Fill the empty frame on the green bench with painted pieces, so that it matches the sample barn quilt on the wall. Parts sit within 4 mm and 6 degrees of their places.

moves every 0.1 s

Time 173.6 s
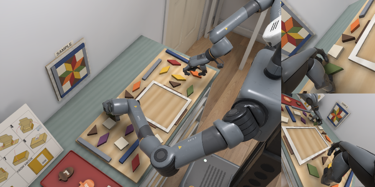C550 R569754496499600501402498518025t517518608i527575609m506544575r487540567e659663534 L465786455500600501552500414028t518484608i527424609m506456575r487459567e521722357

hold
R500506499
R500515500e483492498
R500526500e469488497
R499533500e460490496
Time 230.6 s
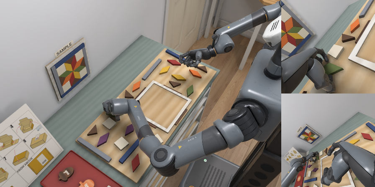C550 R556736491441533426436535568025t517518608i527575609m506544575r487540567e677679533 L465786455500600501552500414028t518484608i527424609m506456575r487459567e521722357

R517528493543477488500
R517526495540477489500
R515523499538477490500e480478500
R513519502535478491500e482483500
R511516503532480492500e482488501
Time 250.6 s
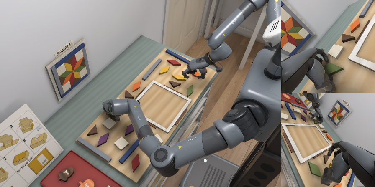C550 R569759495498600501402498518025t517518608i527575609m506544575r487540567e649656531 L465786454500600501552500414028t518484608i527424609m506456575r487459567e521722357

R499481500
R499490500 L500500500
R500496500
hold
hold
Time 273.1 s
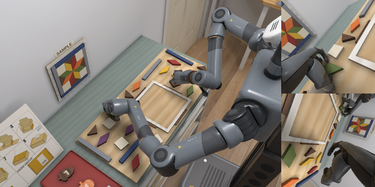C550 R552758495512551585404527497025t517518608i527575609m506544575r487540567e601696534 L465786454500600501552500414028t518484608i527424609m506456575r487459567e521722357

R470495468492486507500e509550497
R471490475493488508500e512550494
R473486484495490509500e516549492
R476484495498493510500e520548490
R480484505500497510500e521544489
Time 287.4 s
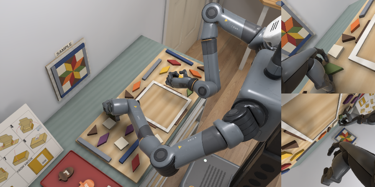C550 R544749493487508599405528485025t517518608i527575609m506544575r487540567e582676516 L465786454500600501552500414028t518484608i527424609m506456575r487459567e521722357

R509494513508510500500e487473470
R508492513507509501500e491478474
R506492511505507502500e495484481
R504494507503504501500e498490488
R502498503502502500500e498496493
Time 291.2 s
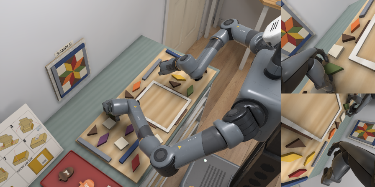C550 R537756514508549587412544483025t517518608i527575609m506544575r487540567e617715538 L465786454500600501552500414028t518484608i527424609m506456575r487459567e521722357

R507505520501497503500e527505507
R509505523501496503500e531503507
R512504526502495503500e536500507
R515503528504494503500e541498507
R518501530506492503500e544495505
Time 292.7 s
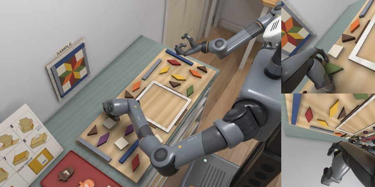C550 R549727530422470555448580469025t517518608i527575609m506544575r487540567e675692537 L465786454500600501552500414028t518484608i527424609m506456575r487459567e521722357

R490462453552464497500e508478495
R495473447553464496500e506478495
R501486444554464495500e503478495
R506499444555464495500e499479496
R511511448555465495500e496481497
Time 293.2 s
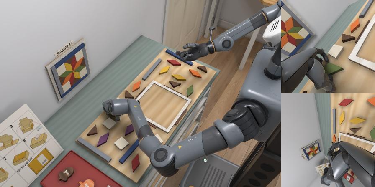C550 R548719498413473459460587529025t517518608i527575609m506544575r487540567e676679534 L465786454500600501552500414028t518484608i527424609m506456575r487459567e521722357

R516521454555465495500
R520528462553465495500
R523532472551466495500
R523533482549467495500e489488500
R522533490547468495500e487488500
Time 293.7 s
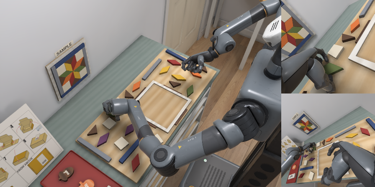C550 R560738481455545423436544563025t517518608i527575609m506544575r487540567e672670533 L465786454500600501552500414028t518484608i527424609m506456575r487459567e521722357

R520531497543470495500
R516525504540472496500e485489500
R512521510537473497500e487491501
R509517513534476497500e486493501
R506512514531479498500e487494501
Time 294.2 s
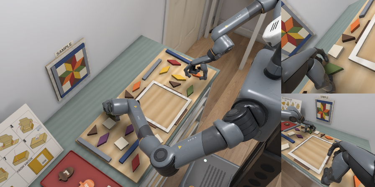C550 R569752486491591460410510543025t517518608i527575609m506544575r487540567e664665533 L465786454500600501552500414028t518484608i527424609m506456575r487459567e521722357

R503509514527482499500e488496501
R501506513523485499500e490497501
R499503512519487499500e491497501
R498501510516490499500e493498501
R498500508512493500500e494499500
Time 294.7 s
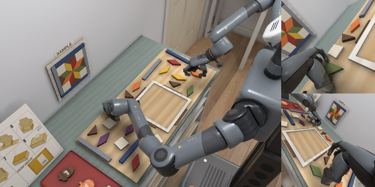C550 R569754494499600495402500522025t517518608i527575609m506544575r487540567e659663534 L465786454500600501552500414028t518484608i527424609m506456575r487459567e521722357

R498500505508495500500e495500500
R499499503505497500500
hold
hold
hold
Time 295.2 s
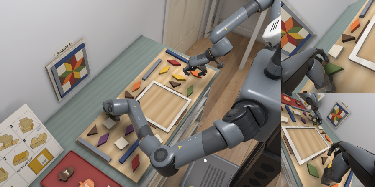C550 R569754496499600502402499518025t517518608i527575609m506544575r487540567e658663534 L465786454500600501552500414028t518484608i527424609m506456575r487459567e521722357

R500507499
R500515499e484493499
R500526500e471489497
R500533501e462490496
R500533500e461496497
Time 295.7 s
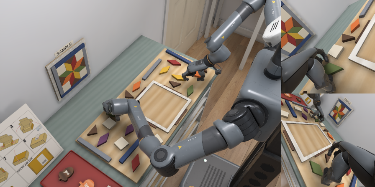C550 R569766496499600501402499518025t517518608i527575609m506544575r487540567e647660533 L465786454500600501552500414028t518484608i527424609m506456575r487459567e521722357

R500528499e469503500
R500519499
R500511499
hold
hold
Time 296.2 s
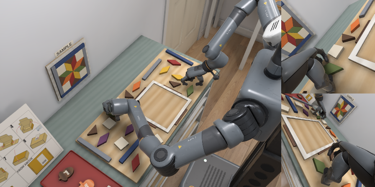C550 R568774495499600502402499518025t517518608i527575609m506544575r487540567e637662533 L465786454500600501552500414028t518484608i527424609m506456575r487459567e521722357

hold
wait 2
R501493501
R501485501
R500475500
R500468500
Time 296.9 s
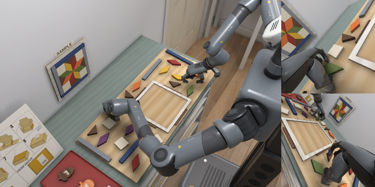C550 R568768496499600502402498518025t517518608i527575609m506544575r487540567e642659532 L465786454500600501552500414028t518484608i527424609m506456575r487459567e521722357

R500467500
R501472500e529499499
R500481500e521503500
R500490500e511502500
R500496500
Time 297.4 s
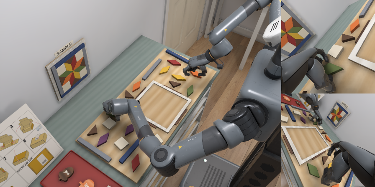C550 R569755495498600501402498518025t517518608i527575609m506544575r487540567e655657531 L465786454500600501551500414028t518484608i527424609m506456575r487459567e521722357

hold
hold
R500500500
hold
R500500500499501500500
R500500499496503501500
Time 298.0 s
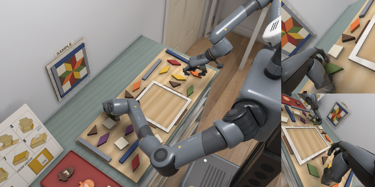C550 R569754495499600500402499519025t517518608i527575609m506544575r487540567e655657531 L465786454500600501552500414028t518484608i527424609m506456575r487459567e521722357

R499499498491506502500e507502500
R499498498487510502500
R498496497483513503500e513505501
R496494496478516505500e516506501
R493490495473519506500e518509501
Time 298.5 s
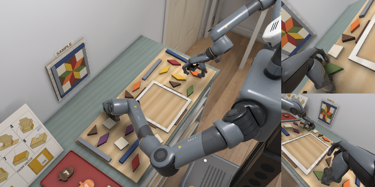C550 R567752493488595470409501541025t517518608i527575609m506544575r487540567e661660532 L465786454500600501552500414028t518484608i527424609m506456575r487459567e521722357

R491487494468521507500e520513502
R488483495464523508500e521517503
R485478497460524510500e522520503
R482473500456525511500e520524503
R480469503452526512500e518528504
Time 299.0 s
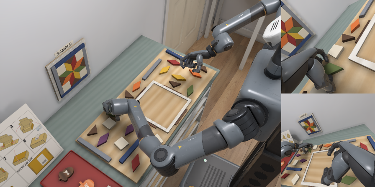C550 R558739490451549428431528567025t517518608i527575609m506544575r487540567e671669533 L465786454500600501552500414028t518484608i527424609m506456575r487459567e521722357

R480467509449526512500e516531505
R481466513448524513500e512534505
R483471520446523513500e508537505
R486475524446522513500e504537505
R488482526446520512500e500538505
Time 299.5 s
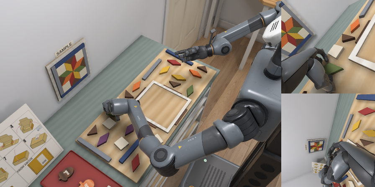C550 R547720500420465451444571541025t517518608i527575609m506544575r487540567e677687535 L465786455500600501552501414028t518484608i527424609m506456575r487459567e521722357

R490491526447518511500e495537505 Le500499500
R492499524449516510500e491533505
R494507521452515508500e488533503
R495513516456513507500e484529503
R496519511460512506500e483527503
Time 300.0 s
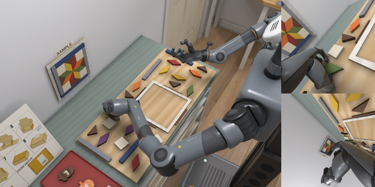C550 R544722513425437521434574489025t517518608i527575609m506544575r487540567e671704538 L465786454500600501552501414028t518484608i527424609m506456575r487459567e521722357

R497522507465510505500e483522503
R497523503470508503500e482518502
R498521500474507502500e484514502
R499519498479506502500e486513501
R499516497484505501500e488510501
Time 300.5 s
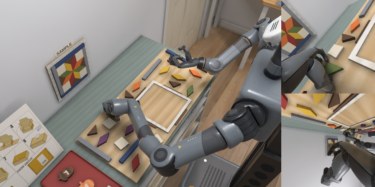C550 R543734515434453559427558465025t517518608i527575609m506544575r487540567e663714539 L465786454500600501552500414028t518484608i527424609m506456575r487459567e521722357

R499512497488503500500e491507500
R500508498492502500500e495504500
Re497501500
hold
R500500500
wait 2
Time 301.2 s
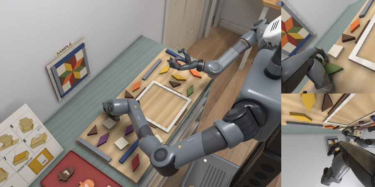C550 R543737515436458565426555462025t517518608i527575609m506544575r487540567e660716539 L465786454500600501552500414028t518484608i527424609m506456575r487459567e521722357

R500499500
R500497500502499500500
R501494501505499500500e505498500
R501491503508498500500e508497499
R501488503512497499500e511495499
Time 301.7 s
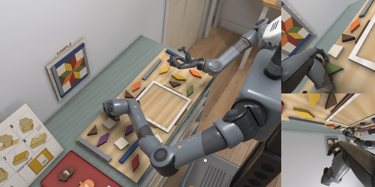C550 R543734515434453559427558465025t517518608i527575609m506544575r487540567e661715539 L465786454500600501552500414028t518484608i527424609m506456575r487459567e521722357

R502485502516496499500e513494498
R502482502520495498500e515491498
R503481501524494497500e517487498
R504481499527493497500e518485497
R505481496531492496500e518483496
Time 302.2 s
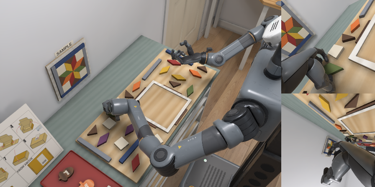C550 R544724515427438528433573486025t517518608i527575609m506544575r487540567e670709537 L465786454500600501552500414028t518484608i527424609m506456575r487459567e521722357

R505483492535491495500e517481496
R505487488539489493500e517477496
R506492484542488492500e514474496
R507498480544487491500e511473496
R508504478546485490500e509472496 Le499498501
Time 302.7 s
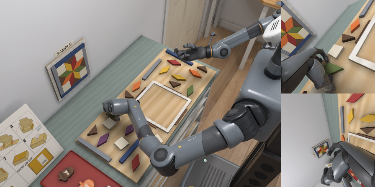C550 R547720505418453467444576532025t517518608i527575609m506544575r487540567e678696535 L465786454500600501552500414028t518484608i527424609m506456575r487459567e521721357

R510511477548483489500e507469496
R512518477548482488500e502471495
R513523479548480488500e498469496
R515526481548478488500e494471497
R516528486547477488500e491472498 Le501503500
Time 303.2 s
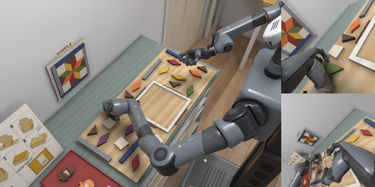C550 R555733493436524427439542567025t517518608i527575609m506544575r487540567e678681533 L465786454500600501552500414028t518484608i527424609m506456575r487459567e521721357

R517529489545477488500e487473498
R517528492543476489500e484475499
R516524497541476490500
R515521500538476490500e481481501
R512517502534478491500e481484501
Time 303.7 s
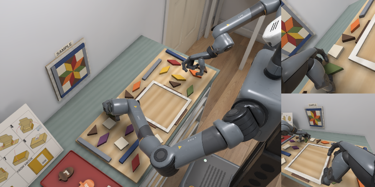C550 R565749491476584450416508554025t517518608i527575609m506544575r487540567e671669533 L465786454500600501552500414028t518484608i527424609m506456575r487459567e521722357

R510514503531479493500e481488501
R507509504528481494500e483490501
R505506504524483495500e483492500
R503504503520486496500e485495501
R501502502517488497500e487497501
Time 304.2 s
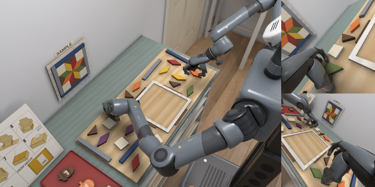C550 R569754495496599489404499527025t517518608i527575609m506544575r487540567e662664534 L465786454500600501552500414028t518484608i527424609m506456575r487459567e521722357

R501501502513490497500
R500501501509493498500
R500500501506496499500e495500501
hold
hold
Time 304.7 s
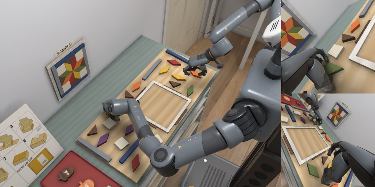C550 R569754495499600502402499518025t517518608i527575609m506544575r487540567e658663534 L465786454500600501552500414028t518484608i527424609m506456575r487459567e521722357

hold
hold
R500507499
R500515499e484493499
R500526500e471489497
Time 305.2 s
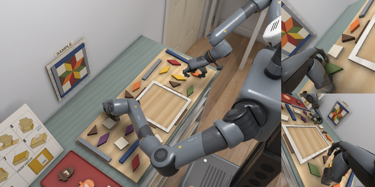C550 R569759495499600501402499518025t517518608i527575609m506544575r487540567e655662534 L465786454500600501552500414028t518484608i527424609m506456575r487459567e521722357

R499532501e462489496
R500533500e462495497
R500529499e470503500
R500519499e482507501
R501510499500500501500e491505501
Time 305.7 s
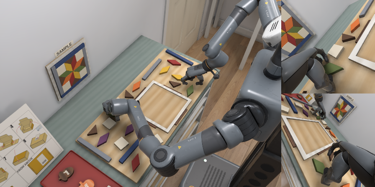C550 R568773495499600501402499518025t517518608i527575609m506544575r487540567e638661533 L465786454500600501552500414028t518484608i527424609m506456575r487459567e521722357

R501504500
hold
hold
hold
hold
R500493500
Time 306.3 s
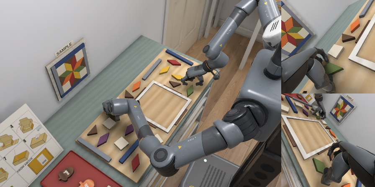C550 R569773495499600501402498518025t517518608i527575609m506544575r487540567e637662533 L465786454500600501552500414028t518484608i527424609m506456575r487459567e521722357

R500485500
R501475501
R501468501
R500468500e530493497
R500472499500500499500e526499499
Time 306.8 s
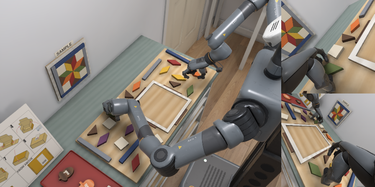C550 R569759495498600501402498518025t517518608i527575609m506544575r487540567e649657532 L465786454500600501552500414028t518484608i527424609m506456575r487459567e521722357

R500481500
R499489500
hold
hold
hold
hold
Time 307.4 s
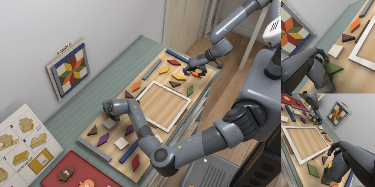C550 R568755495499600501402499518025t517518608i527575609m506544575r487540567e654657531 L465786454500600501552500414028t518484608i527424609m506456575r487459567e521722357

R501500500498501500500
R502500499495503500500
R502499499490505501500
R503498498485508502500
R502496497479511503500
